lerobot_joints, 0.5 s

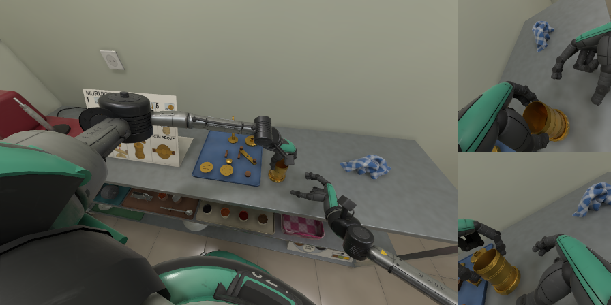R joints 34 59 -78 113 -37 -33 168, 455 -94 53, 36 79 -49, 91 -42 0, 83, tips 15 -2 125, 24 96 125, 6 96 125, -10 40 66, -21 39 60. L joints 77 34 -95 99 54 -46 34, 495 -2 83, 0 1 -100, -74 67 1, 49, tips 15 -14 124, 24 -79 125, 6 -78 125, -10 -42 56, -22 -42 51. Torso joints 307. Base. Head 23 46. Camera 101 32 559, 59 27 -76, 39 -92 -2
{"right_j1.pos": 34.4, "right_j2.pos": 59.2, "right_j3.pos": -77.8, "right_j4.pos": 113.5, "right_j5.pos": -37.4, "right_j6.pos": -32.9, "right_j7.pos": 168.5, "right_grip.pos": 87, "right_thumb_x.pos": 14.9, "right_thumb_y.pos": -2.1, "right_thumb_z.pos": 124.6, "right_index_x.pos": 23.8, "right_index_y.pos": 96.0, "right_index_z.pos": 125.4, "right_middle_x.pos": 6.0, "right_middle_y.pos": 96.4, "right_middle_z.pos": 125.3, "right_ring_x.pos": -10.0, "right_ring_y.pos": 40.2, "right_ring_z.pos": 66.3, "right_little_x.pos": -21.0, "right_little_y.pos": 38.7, "right_little_z.pos": 59.9, "left_j1.pos": 77.4, "left_j2.pos": 34.0, "left_j3.pos": -95.0, "left_j4.pos": 98.5, "left_j5.pos": 53.9, "left_j6.pos": -46.1, "left_j7.pos": 34.3, "left_grip.pos": 51, "left_thumb_x.pos": 15.5, "left_thumb_y.pos": -14.4, "left_thumb_z.pos": 124.2, "left_index_x.pos": 24.2, "left_index_y.pos": -79.4, "left_index_z.pos": 125.4, "left_middle_x.pos": 5.8, "left_middle_y.pos": -77.8, "left_middle_z.pos": 125.0, "left_ring_x.pos": -9.9, "left_ring_y.pos": -41.7, "left_ring_z.pos": 56.4, "left_little_x.pos": -21.9, "left_little_y.pos": -41.7, "left_little_z.pos": 51.1, "t1.pos": 306.8, "forward.pos": 0.0, "left.pos": 0.0, "turn_left.pos": 0.0, "pan.pos": 23.0, "tilt.pos": 45.8}

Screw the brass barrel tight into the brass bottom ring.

{"right_j1.pos": 34.6, "right_j2.pos": 59.3, "right_j3.pos": -77.9, "right_j4.pos": 113.5, "right_j5.pos": -37.2, "right_j6.pos": -32.9, "right_j7.pos": 168.3, "right_grip.pos": 87, "right_thumb_x.pos": 15.0, "right_thumb_y.pos": -2.4, "right_thumb_z.pos": 124.6, "right_index_x.pos": 23.0, "right_index_y.pos": 96.3, "right_index_z.pos": 125.4, "right_middle_x.pos": 6.0, "right_middle_y.pos": 96.6, "right_middle_z.pos": 125.3, "right_ring_x.pos": -10.1, "right_ring_y.pos": 40.3, "right_ring_z.pos": 65.5, "right_little_x.pos": -20.7, "right_little_y.pos": 38.7, "right_little_z.pos": 60.0, "left_j1.pos": 76.4, "left_j2.pos": 29.3, "left_j3.pos": -90.8, "left_j4.pos": 80.0, "left_j5.pos": 103.3, "left_j6.pos": -49.8, "left_j7.pos": -47.3, "left_grip.pos": 36, "left_thumb_x.pos": 17.7, "left_thumb_y.pos": -44.6, "left_thumb_z.pos": 117.3, "left_index_x.pos": 22.2, "left_index_y.pos": -63.0, "left_index_z.pos": 122.6, "left_middle_x.pos": 6.0, "left_middle_y.pos": -64.0, "left_middle_z.pos": 121.0, "left_ring_x.pos": -10.0, "left_ring_y.pos": -41.8, "left_ring_z.pos": 56.3, "left_little_x.pos": -21.4, "left_little_y.pos": -41.8, "left_little_z.pos": 51.3, "t1.pos": 306.3, "forward.pos": -0.1, "left.pos": -0.1, "turn_left.pos": 0.0, "pan.pos": 23.0, "tilt.pos": 45.8}
